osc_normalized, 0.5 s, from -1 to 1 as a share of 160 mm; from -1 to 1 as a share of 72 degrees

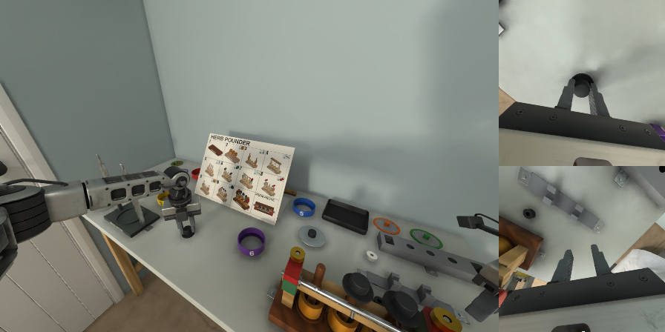R 398 -359 102, 0 0 -100, 51 -86 0, 35. L 488 345 19, 0 0 -100, 51 -86 0, 27. Base. Camera 129 24 477, 87 23 -44, 26 -97 0

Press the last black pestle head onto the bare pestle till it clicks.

[0.000, 0.000, 0.000, 0.000, 0.000, 0.000, 0.37, -0.009, -0.019, 0.245, 0.000, 0.000, 0.000, 1.00, 0.000, 0.000, 0.000]
